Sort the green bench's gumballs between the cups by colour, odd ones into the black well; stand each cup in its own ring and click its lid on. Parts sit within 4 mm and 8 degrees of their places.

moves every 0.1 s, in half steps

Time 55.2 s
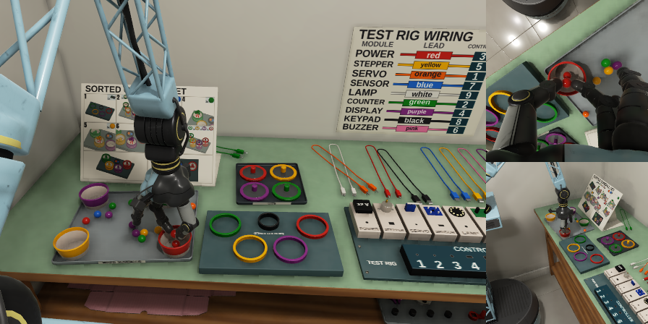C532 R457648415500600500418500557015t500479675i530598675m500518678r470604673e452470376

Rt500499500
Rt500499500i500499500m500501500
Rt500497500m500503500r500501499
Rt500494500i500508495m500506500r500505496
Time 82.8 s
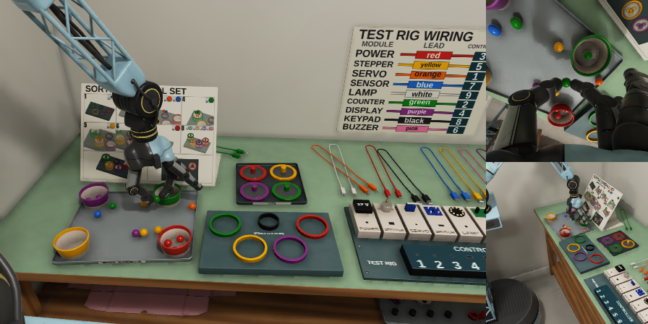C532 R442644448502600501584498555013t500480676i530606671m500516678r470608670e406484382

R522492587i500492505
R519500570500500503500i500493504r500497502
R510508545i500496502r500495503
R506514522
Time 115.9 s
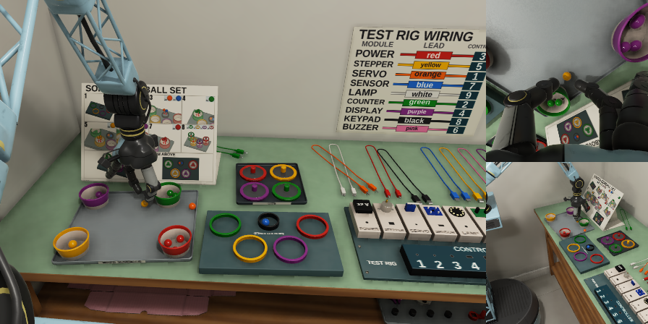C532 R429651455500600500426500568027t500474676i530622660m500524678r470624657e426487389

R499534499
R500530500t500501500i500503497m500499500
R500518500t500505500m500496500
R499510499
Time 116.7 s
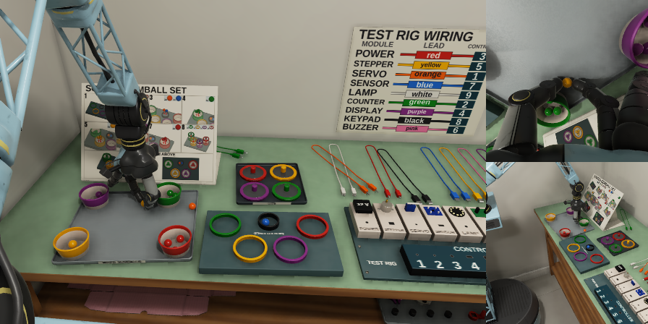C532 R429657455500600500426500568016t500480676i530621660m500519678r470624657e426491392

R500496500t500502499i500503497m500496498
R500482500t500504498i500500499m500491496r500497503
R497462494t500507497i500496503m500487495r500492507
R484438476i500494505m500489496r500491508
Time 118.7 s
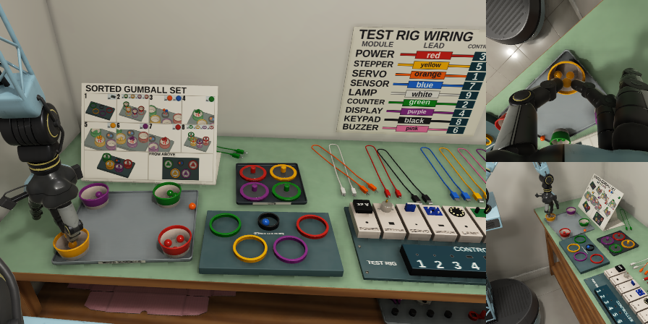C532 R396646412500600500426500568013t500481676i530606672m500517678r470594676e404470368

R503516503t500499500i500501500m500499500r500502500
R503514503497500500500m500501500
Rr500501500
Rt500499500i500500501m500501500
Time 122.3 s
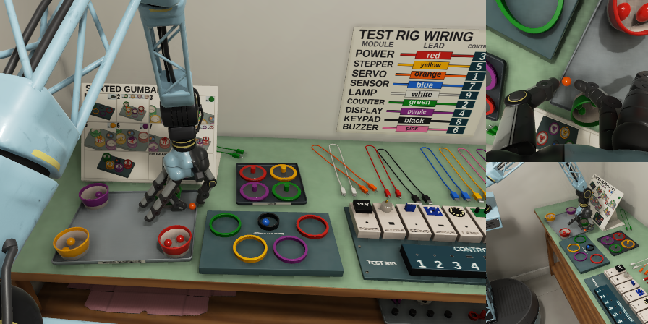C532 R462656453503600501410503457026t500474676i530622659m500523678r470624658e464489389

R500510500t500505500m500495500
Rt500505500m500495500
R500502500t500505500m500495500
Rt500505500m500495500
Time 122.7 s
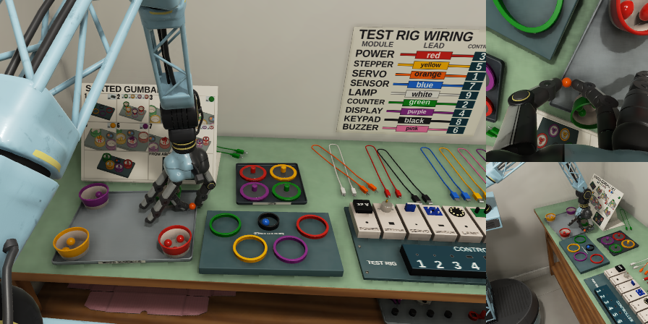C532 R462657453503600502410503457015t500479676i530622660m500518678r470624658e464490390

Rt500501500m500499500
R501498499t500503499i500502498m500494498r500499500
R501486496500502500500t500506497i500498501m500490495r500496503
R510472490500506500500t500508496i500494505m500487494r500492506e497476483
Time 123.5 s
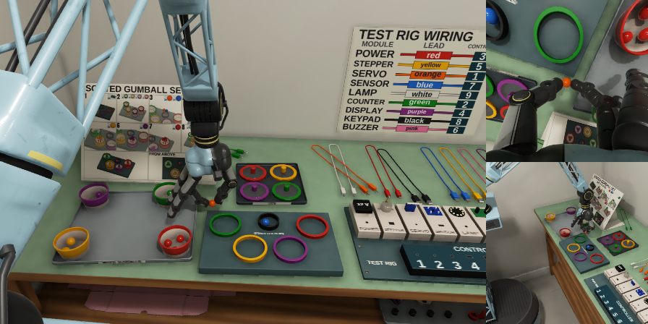C532 R480649446502600501404502473012t500481675i530610669m500516678r470605672e471483383

R612482466499530501500i500493504r500503498
R612480469499530501500t500508497i500492505
R614480467500528503500
R608484467500528503500i500495503
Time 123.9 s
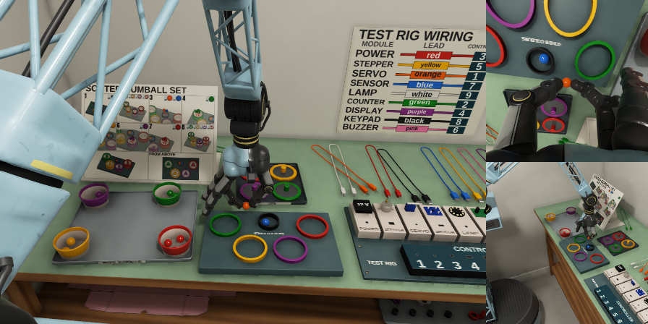C532 R503645440501600501400501494012t500481675i530602673m500517678r470605672e484481376

R594492470499524501500
R576498478499520501500
R546508486500512500500
R524514492500508500500
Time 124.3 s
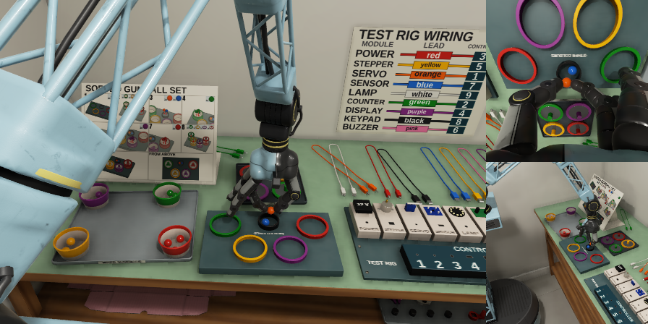C532 R516645436500600500400500507012t500481675i530600675m500517678r470605672e493482372

R507512498
hold
hold
hold
hold
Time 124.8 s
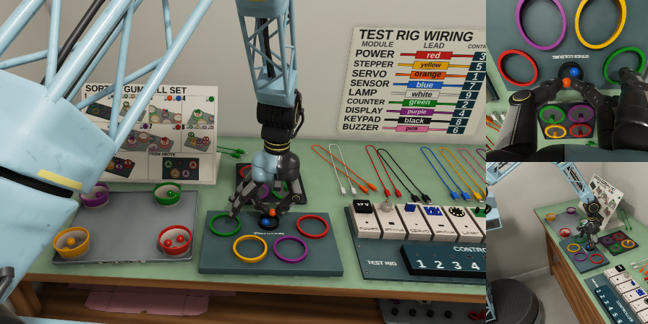C532 R517646436500600500400500508012t500481675i530600675m500517678r470605672e494483373

R497510503t500506498m500490496r500502499
R496518504t500502499m500497499r500501499
R496516504t500499500m500501500r500501500
R499506501500500497500
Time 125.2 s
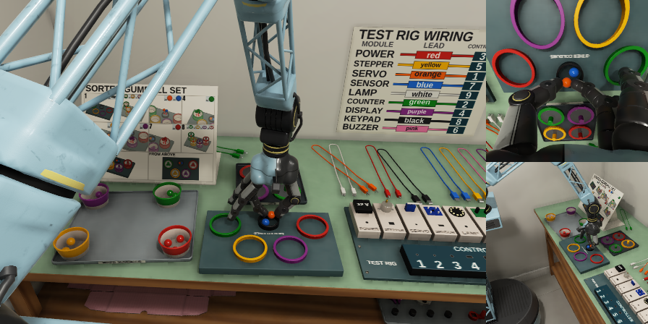C532 R516649436500600500400500508014t500480676i530600675m500517678r470605672e494485374

Rt500499500m500501500r500499501
Rt500499500r500499501
Rt500497500i500502499m500503500r500501499
R499498499t500498500i500506497m500502500r500505497
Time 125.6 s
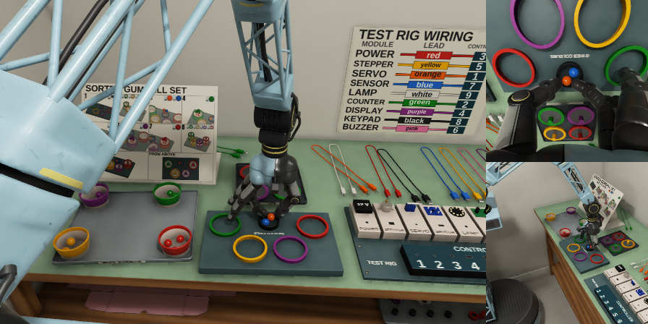C532 R516649436501600500400501508017t500479676i530600675m500519678r470605672e493485375

R486490503t500495500i500514491m500505500r500512492
R468482511t500493500i500512492m500507500r500510493
R437482523t500490500i500511492m500510500r500514489e455486513
R406488532500502500500t500488500i500511491m500511500e437488523
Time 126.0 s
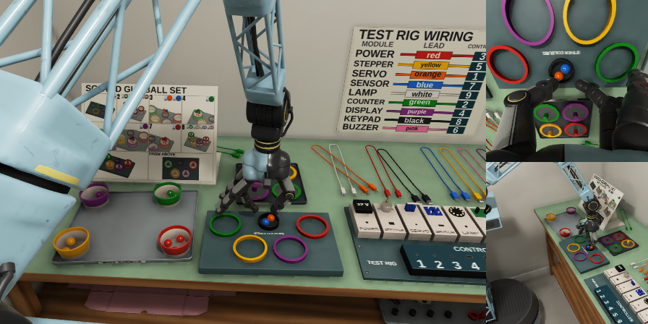C532 R512647438501600500400501508028t500473676i530612667m500525678r470611668e488482375

R389492539t500488500i500510492m500511500r500509493e427492528
R386496539500502500500t500488500i500508494m500511500e427496528
R388496537500502500500t500488500m500511500r500505496e429500526
R386498539499504501500t500488500m500512500r500505495e429502526
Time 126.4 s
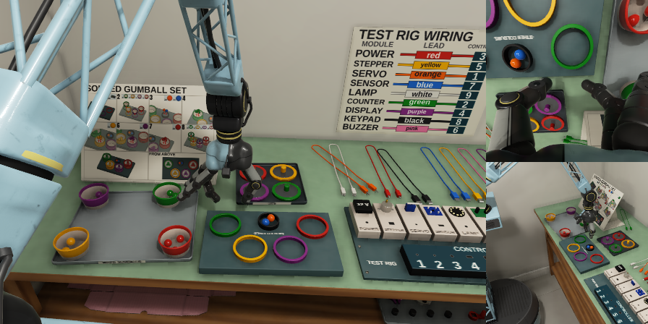C532 R490645445501600500400501509055t500460676i530624657m500538678r470620662e473481381

R386496539t500487500i500501499m500512500r500504496e429504523
R386496539500502500500t500487500m500512500r500504496
R389496539501502501500m500509500r500503497
R389496539501502501500
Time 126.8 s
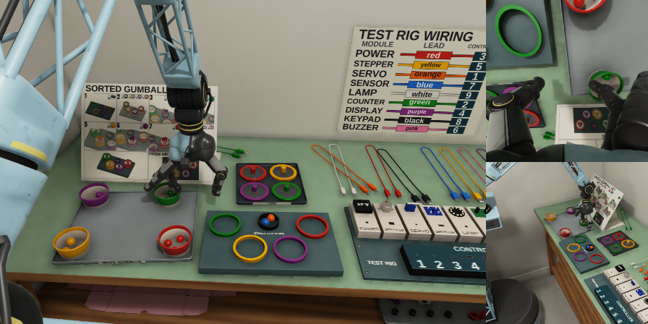C532 R464645454501600500401501512086t500444676i530623658m500554678r470620661e458482385

R401498535500502500500
R412498529500502500500r500503497
R437498520t500499500r500503497
R464498512r500506494
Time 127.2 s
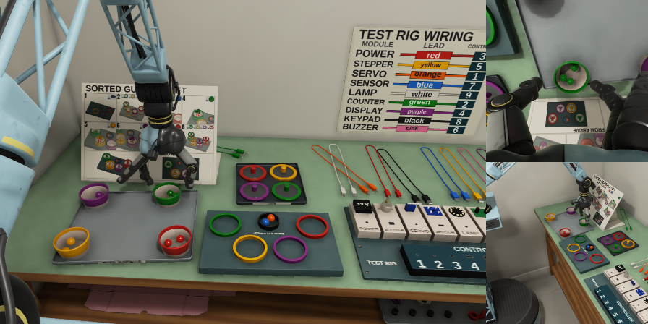C532 R447644460501600500401501513090t500442676i530623658m500556678r470618663e447484388

R485500505r500507494
hold
Rr500504497
Rr500503497
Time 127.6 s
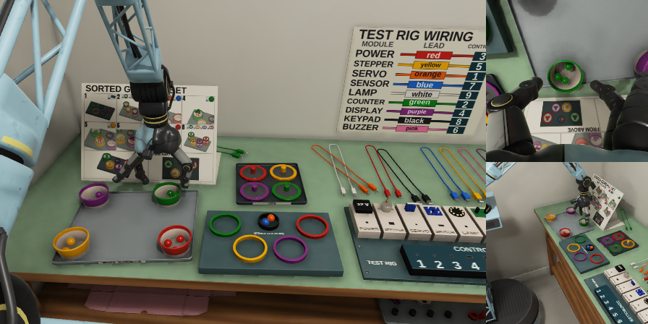C532 R443644461501600500401501513091t500442676i530623658m500556678r470623658e446485389

R501502501
R503514500
R506530500t500501500m500499500
R506540500t500504500m500496500
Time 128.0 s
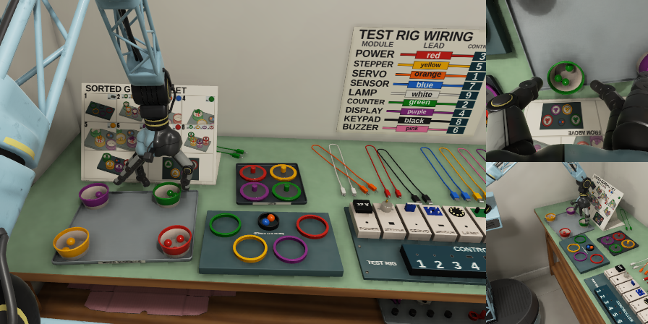C532 R444646461500600500401500513091t500442676i530623658m500556678r470625657e447487390

R503540500
R501532499t500504500m500496500
R500518500501500501500t500504500m500495500
R500508500t500504500
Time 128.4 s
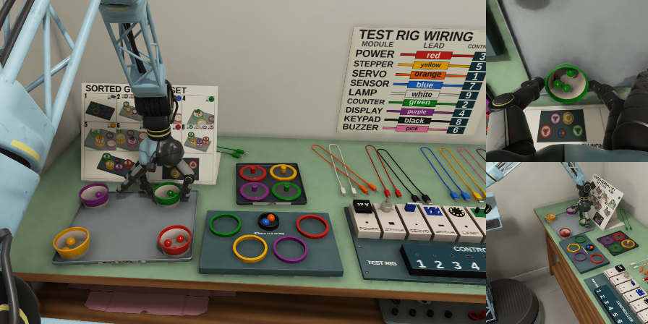C532 R444654461500600500401500513082t500446676i530623658m500551678r470625657e447491393

Rt500504500m500495500
Rt500505500m500495500
Rt500505500m500495500
Rt500505500m500495500
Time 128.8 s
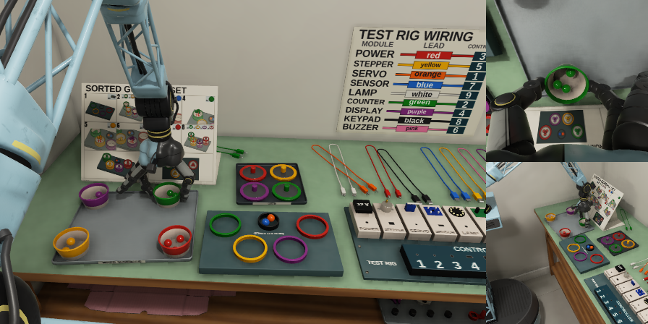C532 R444654461500600500401500513073t500450676i530623658m500546678r470625657e448491393

Rt500502499i500501499m500497499r500499501
R500496500t500505499i500499501m500491498r500495504
R503480497t500509499i500495504m500485497r500493506
R511464491500502500500i500491507m500484498r500492506
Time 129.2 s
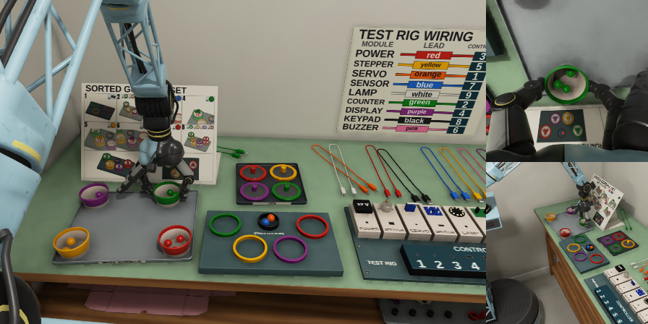C532 R444653461500600500401500513070t500451676i530621660m500544678r470621660e448490392

R540456472500504500500t500511499i500492507m500484498r500492506e515460473
R571460451500506500500i500492506r500492506
R590474437500508500500i500492506r500492505
R594486432497510500500i500495504r500492505
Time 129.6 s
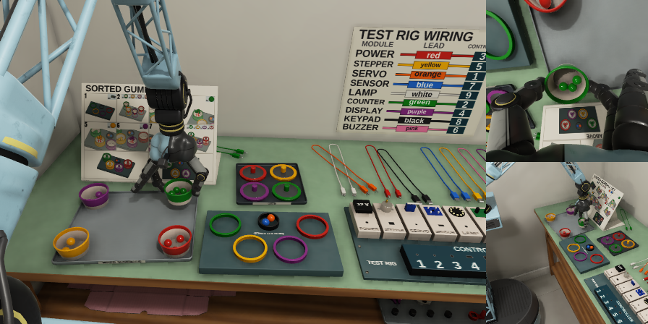C532 R454645454500600501401500516069t500452676i530611668m500544678r470612666e454481385

R594492432497508500500r500492505
R593492434497508500500r500492505
R586492438500508500500i500501499r500492505
R576494445500508500500r500492504
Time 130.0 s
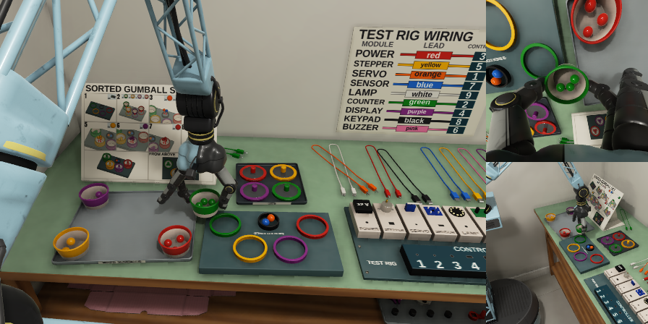C532 R474644440500600500403500522069t500452676i530607671m500544678r470603672e466476379

R558496456
R546496466499504499500
R532498478r500498501
R521498487499502499500
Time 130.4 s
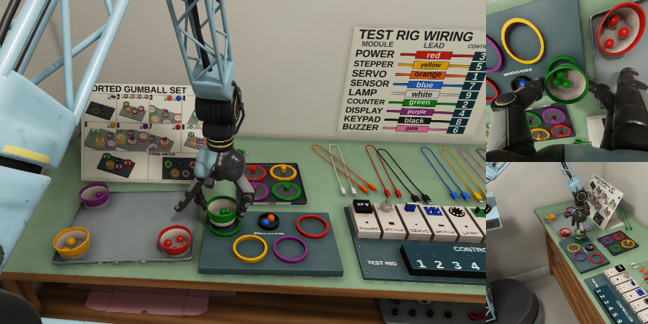C532 R485643432500600500403500526069t500452676i530603673m500544678r470596676e472474375

hold
hold
hold
R501514499
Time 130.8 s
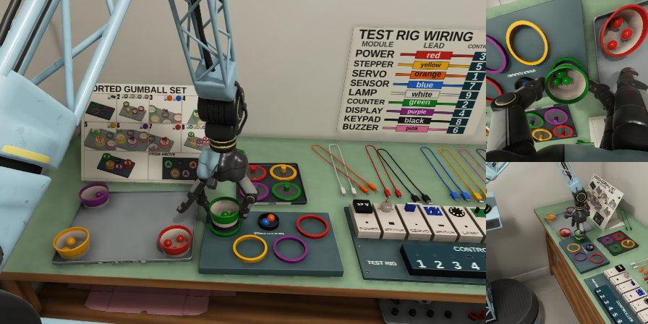C532 R487643431500600500404500526069t500452676i530603673m500544678r470595676e472474374

R503526497
R503530497
R501524499t500508499i500503498m500488498
R500514500t500503500i500501499m500496500
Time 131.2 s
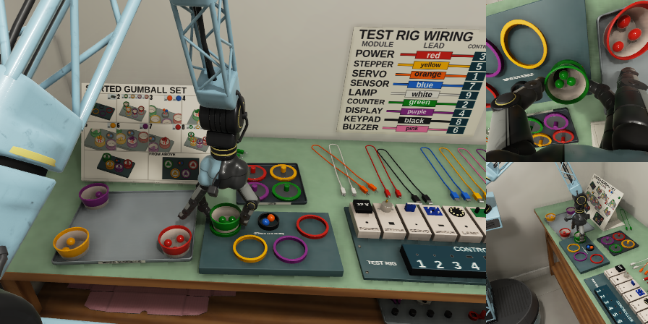C532 R487648430500600499404501526069t500452676i530603673m500544678r470595676e473477377

R500510500t500499500i500501500m500500501
Rm500501500
Rt500498500
Ri500501500
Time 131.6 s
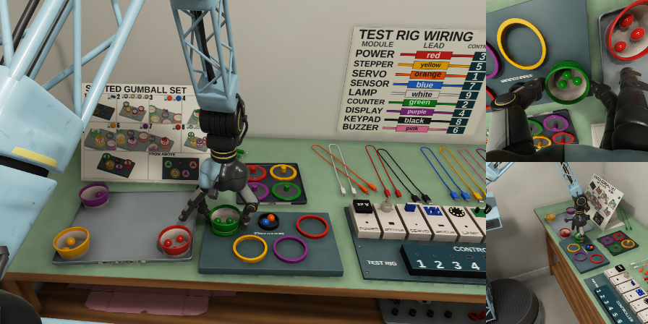C532 R487649430500600499404501526073t500451676i530603673m500547678r470595676e474478378

Rt500496500i500502499m500503500r500504498
Rt500493500i500508495m500507500r500512494
Rt500491500i500513491m500511500r500517491
R500498500t500489500i500510493m500511500r500516490
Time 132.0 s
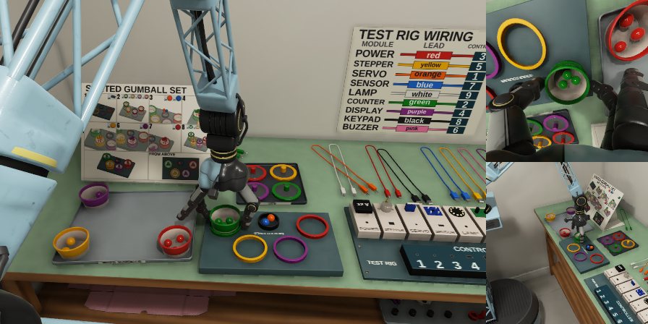C532 R487649430500600499404501526081t500446676i530608671m500551678r470603673e474478378

R500494500t500490500i500512490m500509500r500514490
R500486500t500494500i500509492r500512491
R497470500i500509492r500509492
R485456505t500504500m500497500r500506495
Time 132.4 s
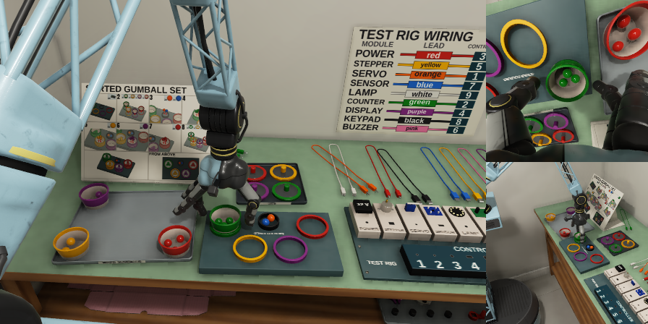C532 R487647430500600499404501526101t500437676i530617664m500561678r470621661e473476376

R454448514m500496500e460466481
R420456523m500496500e439472492
R396476531500500500500i500504496m500497500r500499501e429488508
R388498534t500498500i500504496m500500499r500499500e428502518
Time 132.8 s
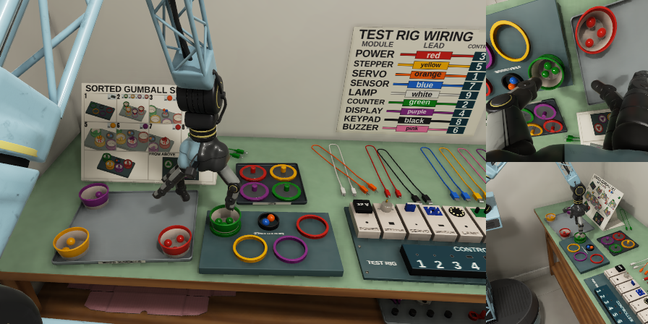C532 R476638434500600500404500526094t500440676i530620661m500558678r470625657e463470374

R388508534t500501500m500499500e429510523
R386508533t500503500i500504496m500494500r500499500e430514522
R386506533t500500499i500505495m500499500r500503497e431514520
R386508533t500501500i500503497m500501500r500503497e431518520
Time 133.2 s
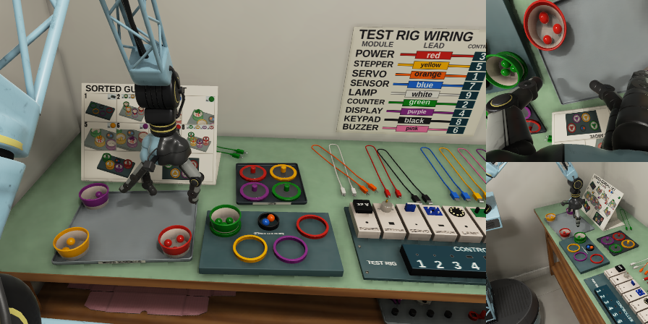C532 R450639441501600500404501527089t500441676i530619662m500554678r470619662e448473379

R386508536501500501500i500503497r500506495e431518518
R385508534i500506495r500503497e433520516
R386508533r500505496e431524515
R388508534i500507493r500503497e432524513
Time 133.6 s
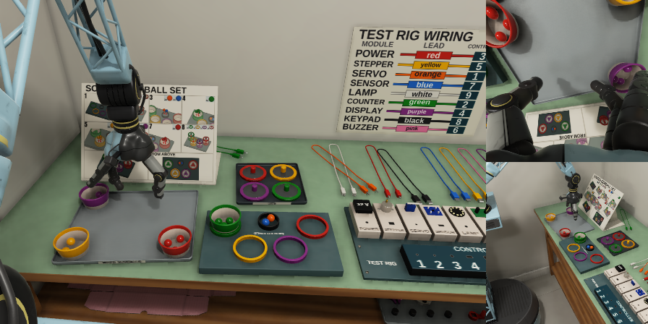C532 R426641449500600500404500527092t500441676i530622660m500556678r470622659e433477383

R389508533i500503497e435526513
R396508531i500502498e439526512
R407506528e448524509
R423506523i500504496e456522505
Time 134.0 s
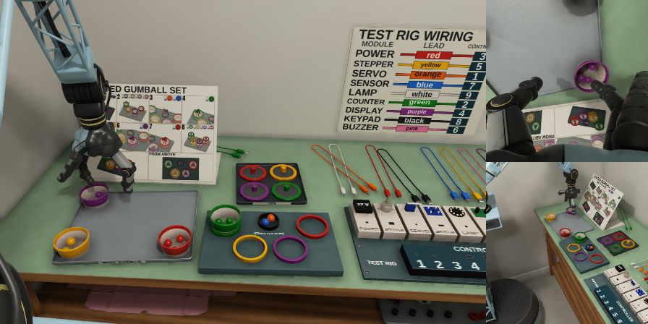C532 R405643455500600500404501527092t500441676i530622659m500556678r470624657e420483385

R438502519e466518504
R455502513e475514504
R471502508i500504496e484508502
R483502506e493504502
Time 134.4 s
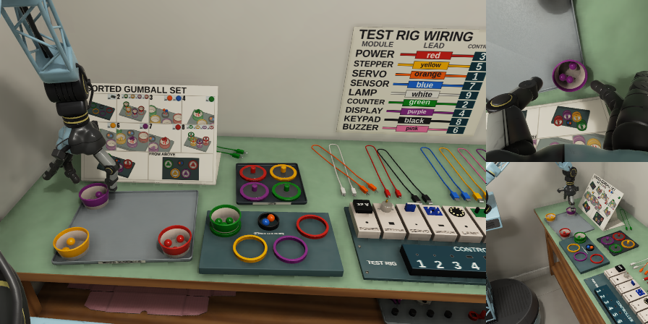C532 R395643458500600500404500527092t500441676i530622660m500556678r470624657e414486386

Re497502500
hold
hold
R500498500
hold
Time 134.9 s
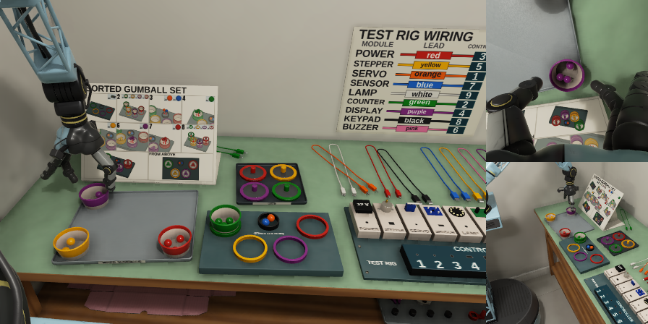C532 R393643458500600500404500527092t500441676i530622660m500556678r470624657e414486386

R500500500
R500514500
R501530499i500503497m500499500
R500542500t500504500m500495500
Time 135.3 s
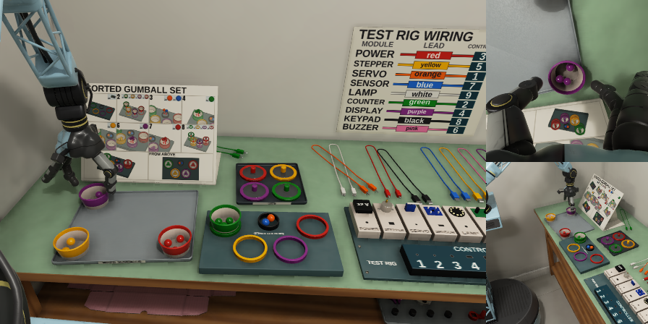C532 R393646458500600500404500527092t500441676i530622660m500556678r470624657e413488387

R500544500
R500532500t500504500m500495500
R501520499t500504500m500495500
R500508500t500505500m500495500
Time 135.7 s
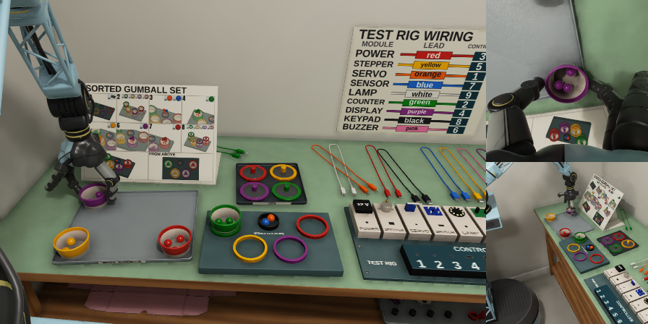C532 R393653458500600500404500527082t500445676i530621660m500551678r470624657e413493390

Rm500495500
Rt500505500m500495500
Rt500505500m500495500
Rt500505500m500495500
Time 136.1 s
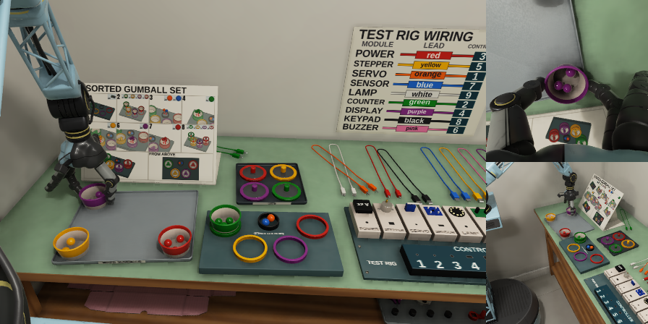C532 R393654458500600500404500527072t500450676i530621660m500546678r470624657e413493390

Rt500502500i500503497
R500498500t500505499i500501499m500490498r500495504
R501484499t500509499i500497503m500484497r500493506
R504464498t500510499i500494505r500492506
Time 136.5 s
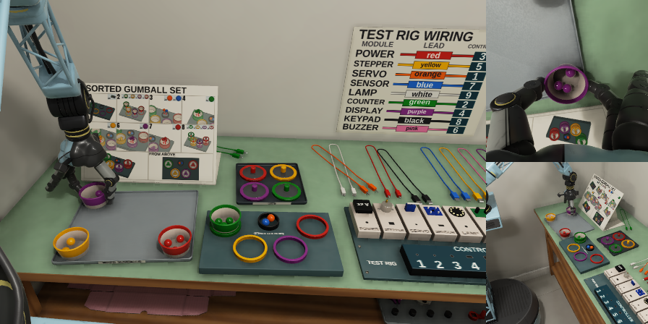C532 R393653458500600500404500527070t500451676i530619662m500544678r470621660e413492390

R528446491500510500500t500511499i500493506m500484498r500492506
R560438480499522501500i500493505r500492506
R590450469499532501500i500494504r500492505
R606470463500534500500i500494504r500492505
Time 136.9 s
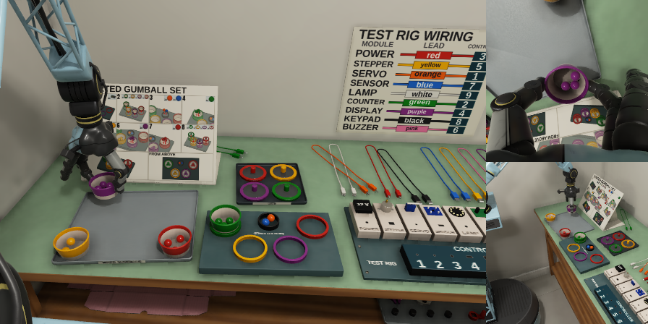C532 R407641454500600500409499542069t500451676i530610669m500544678r470609668e419482384

R609486460500536500500i500494504r500492505e540464480
R612490460499536499500i500495503r500492505
R612490460497536500500r500492505
R614490461497536500500i500498501r500492504
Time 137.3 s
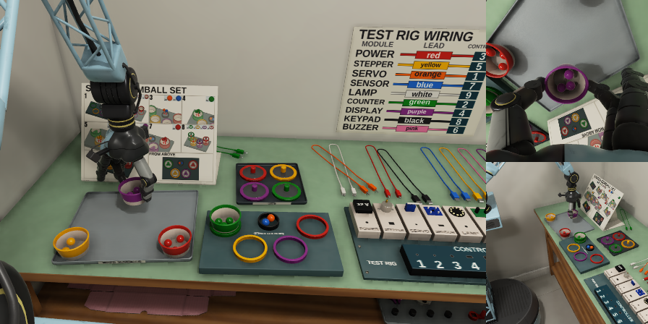C532 R427639446500600500421500561069t500451676i530604672m500544678r470601673e429475380

R614490461500536500500i500497501
R612490460500534500500
R612488460499534499500i500497501r500498501
R612490460499536499500i500495502
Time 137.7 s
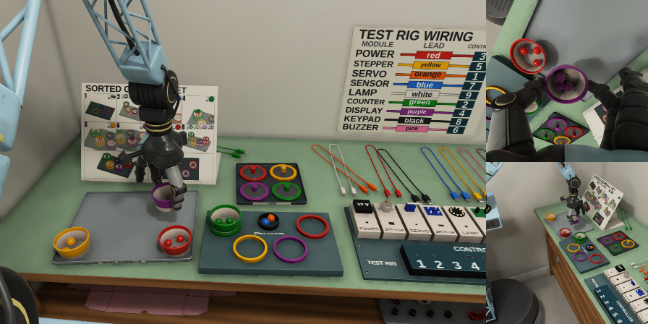C532 R453637437500600500442500581069t500451676i530600674m500544678r470596676e440470377

R611490461499536499500
R612490460499536499500i500495502e545488487
R612490460499536499500e545490487
R611490459500536500500e549492486
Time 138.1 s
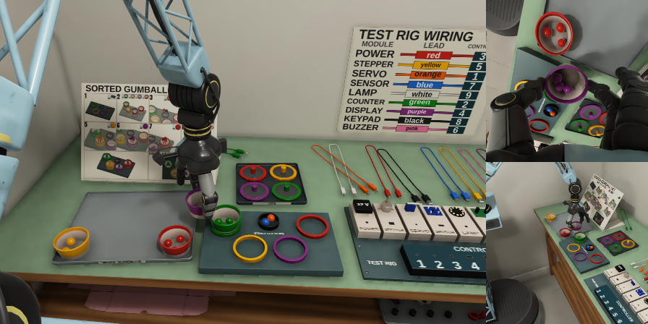C532 R476635429500600500465500594069t500451676i530595676m500544678r470595676e450468374

R612490460500536500500e550494484
R612490460500534500500e549496486
R612490460499534499500
R612490460499536499500
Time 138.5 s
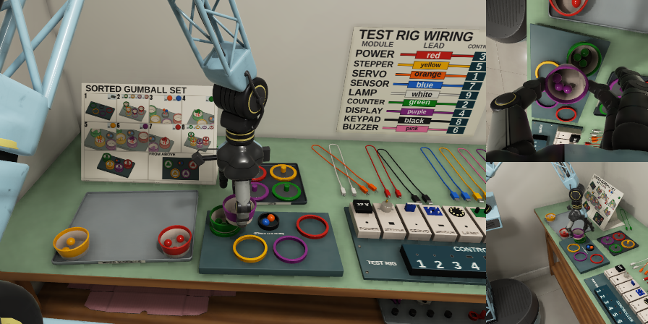C532 R496633422500600500486500599069t500452676i530595676m500544678r470595676e461467371

R612490460499536499500
R612492460500536500500
R604504463500534500500
R591522468500532500500
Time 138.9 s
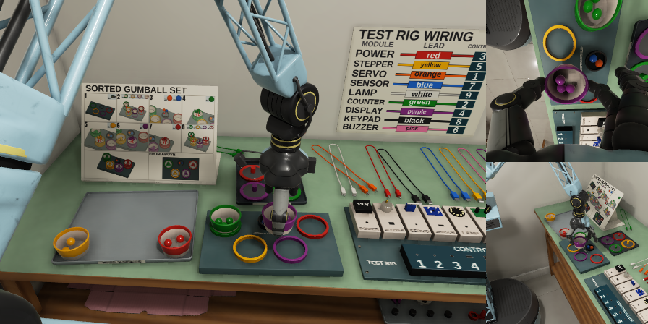C532 R519632414499600500512500599069t500452676i530595676m500544678r470595676e472468369

R562540478499524499500
R534550488500518497500
R510542495
R501530499
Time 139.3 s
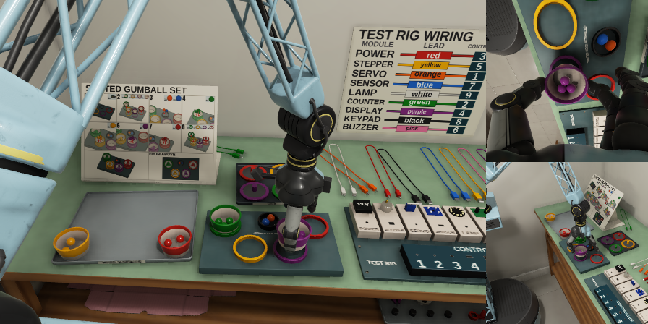C532 R528641411500600499526501597069t500452676i530595676m500544678r470595676e479474372

R500514500500500500500
hold
hold
hold
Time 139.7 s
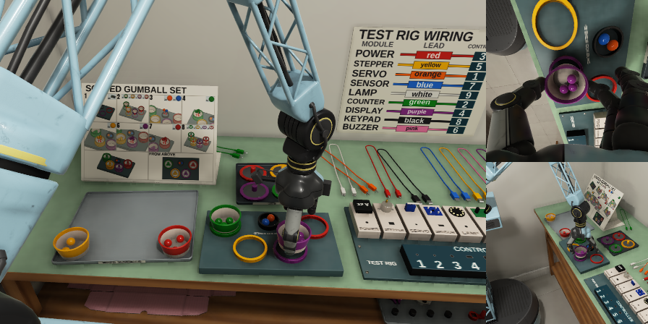C532 R528643411500600499526501597069t500452676i530595676m500544678r470595676e480476373

hold
R497510500
R496522499e505512510
R496526499e506516511
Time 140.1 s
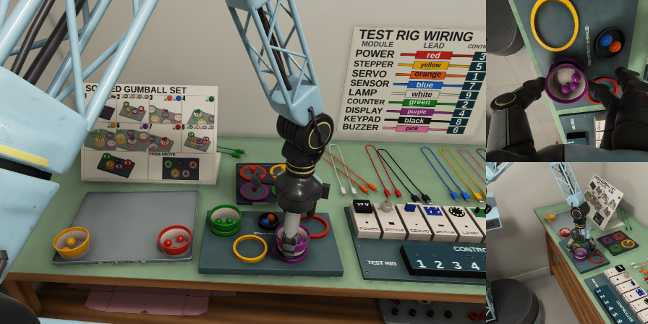C532 R527645411500600499526501597069t500452676i530595676m500544678r470595676e481477374

R496522499501500501500t500508499m500488498e507514510
R497516500t500503500m500496500e506510505
R500510500t500499500m500501500e504506504
Re501502501
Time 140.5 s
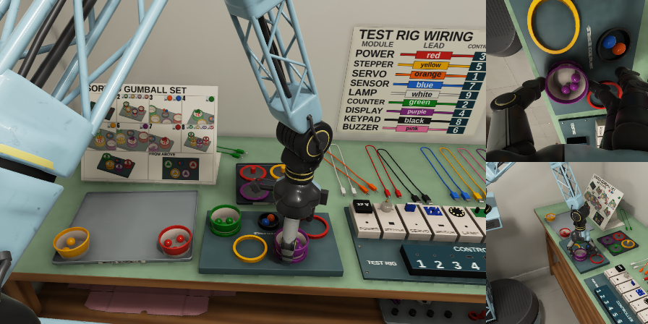C532 R527649411499600500526500597072t500451676i530595676m500546678r470595676e482479376

Rt500499500
Rt500499500m500501500
Rt500497501m500502500
Rt500487501i500510495m500509500r500510495
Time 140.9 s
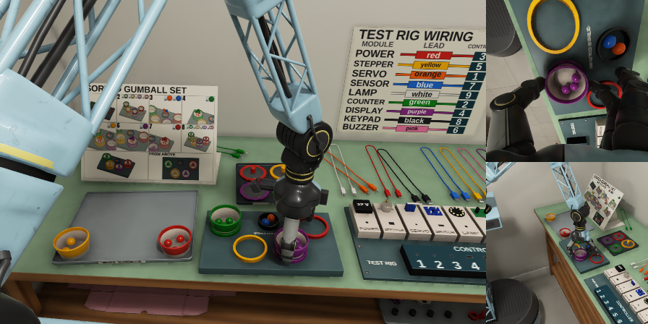C532 R527649411499600500526500597075t500449676i530595676m500547678r470595676e482479376

Rt500482501i500517491m500512500r500517491
Rt500484500i500517490m500513500r500520488
Rt500489499i500516489r500516489
R500494500i500513490r500512491
